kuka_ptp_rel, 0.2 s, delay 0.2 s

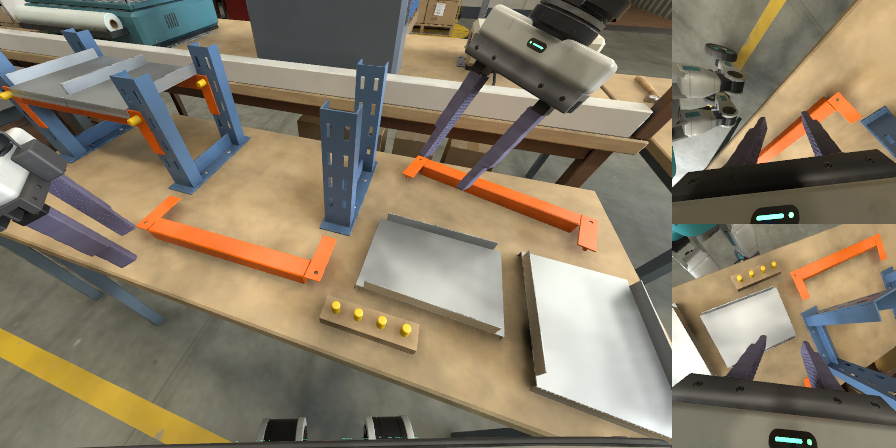R joints 119 49 -99 96 -56 86 -78, 453 -171 193, 0 34 -94, 80 56 20, 64. L joints 46 69 -22 115 96 -108 -19, 389 328 100, 7 -23 -97, 86 50 -6, 64. Torso joints 227. Base. Head -1 49. Camera 148 -1 413, 66 -1 -75, -2 -100 0

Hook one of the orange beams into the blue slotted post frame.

R: PTP_REL {A1 -2.41, A2 6.67, A3 -1.85, A4 -1.58, A5 -0.87, A6 -3.93, A7 3.00}
L: PTP_REL {A1 11.21, A2 -7.87, A3 -17.44, A4 -3.26, A5 -3.04, A6 2.24, A7 -11.81}
SET_torso({t1 1.9})
